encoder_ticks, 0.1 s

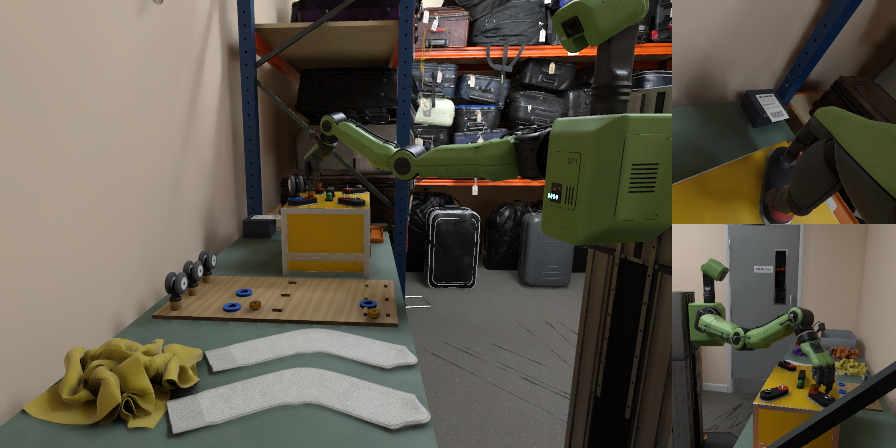R joints 75 49 40 -84 25, 547 -693 239, 6 2 -100, 36 -93 0, 17, tips 16 25 125, 15 68 125, 6 44 74, -10 40 66. Torso joints 628. Base. Camera 704 723 391, -16 -97 -20, -99 17 0
2896,2608,2503,1089,2338,17,16,25,125,15,68,125,6,44,74,-10,40,66,628,0,0,2048

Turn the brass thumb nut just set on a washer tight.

2846,2630,2573,1033,2360,18,13,24,125,15,68,125,6,44,73,-10,40,66,628,0,0,2049
